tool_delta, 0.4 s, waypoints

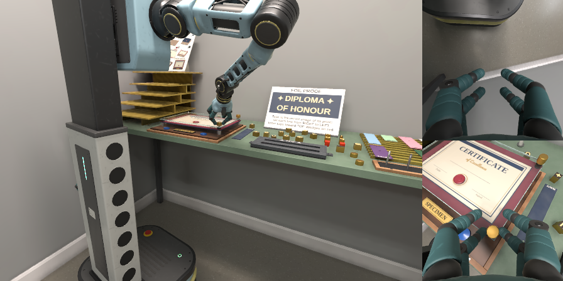R 39 189 969, -9 74 66, 99 0 13, 33, tips 18 -25 131, 19 25 131, -19 18 133, -19 -17 133. L -623 593 994, -12 98 -15, -61 -19 -77, 26, tips 18 21 131, 19 -21 131, -19 -21 131, -19 21 131. Base. Camera 1074, 0 29 96, 100 -2 0

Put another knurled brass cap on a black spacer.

R501501501500500500501t500500500i500500500m500499497r500501497 L500500500500500500501t500500500i500500500m500500500r500500500 B500500500
